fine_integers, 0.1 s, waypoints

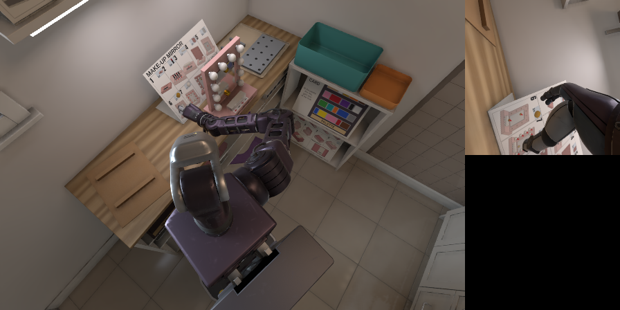R 585 -221 933, 67 -26 -70, 70 53 47, 72, tips 13 -3 104, 20 82 106, 5 82 105, -8 34 56, -18 33 50. Base. Camera -49 16 1817, 35 -25 -90, -64 -76 -4
58507,-22089,93316,12205,20074,1675,7201,1255,-262,10409,1998,8189,10551,491,8210,10522,-847,3364,5556,-1779,3315,4976,0,0,0

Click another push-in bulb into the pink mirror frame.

56106,-24596,91118,11236,18383,-1502,7234,1249,-267,10406,1999,8185,10553,490,8207,10526,-850,3367,5570,-1763,3316,4912,-1,60,-1
